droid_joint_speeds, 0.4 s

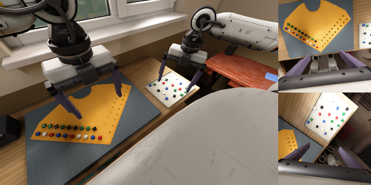R joints 78 95 -69 124 -80 93 -86, 318 -394 971, 2 10 -99, -89 -45 -7, 128. L joints 107 2 -86 91 -73 94 -90, 367 -65 1040, 0 0 -100, 0 -100 0, 128. Torso joints 355. Base. Camera 132 -47 1321, 52 -39 -76, -60 -80 0

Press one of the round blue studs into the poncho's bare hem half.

[-0.06, -0.12, -0.13, -0.11, -0.20, -0.07, 0.57, 0.00, 0.01, 0.00, 0.00, 0.00, 0.01, 0.01, 0.00, 0.00, -0.003, 0.000, 0.000, 0.000]
